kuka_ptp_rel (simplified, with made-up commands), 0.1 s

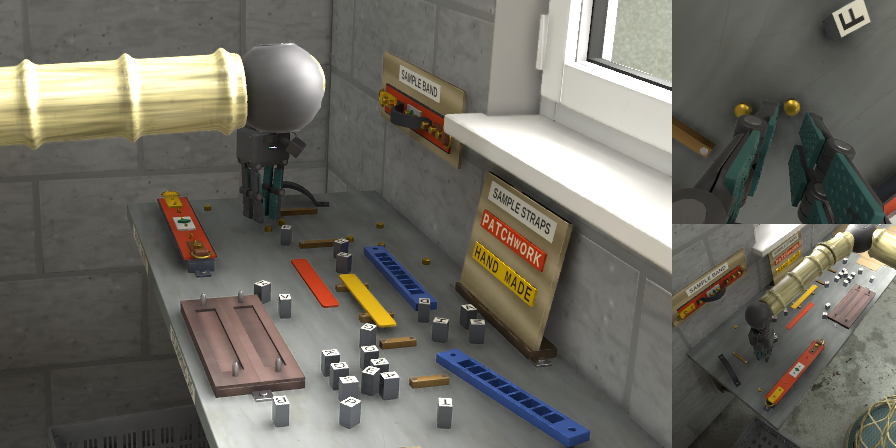R joints 94 17 79 92 -86 -80 -29, 733 114 36, -1 1 -100, -97 -25 0, 21. Torso joints 490. Camera 88 -1552 612, 41 86 -32, 91 -42 4

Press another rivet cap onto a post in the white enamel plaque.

PTP_REL {A1 -0.53, A2 -0.08, A3 -0.02, A4 -0.19, A5 -0.51, A6 0.15, A7 -0.02}
SET_torso({t1 1.6})
